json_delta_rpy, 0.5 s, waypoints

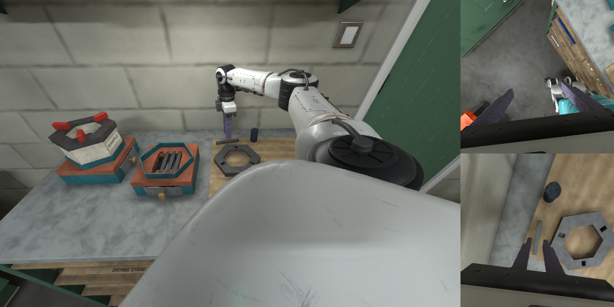R 434 -658 884, 0 -1 -100, -67 75 -1, 30. L 348 311 1255, 0 0 -100, 0 -100 0, 128. Base. Head -62 41. Camera 109 -74 1347, 35 -66 -66, -88 -47 0

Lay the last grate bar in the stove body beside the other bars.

{"right": {"position": {"x": 1.1, "y": -0.2, "z": -37.6}, "rotation": {"roll": 0.5, "pitch": 0.2, "yaw": 0.0}}}
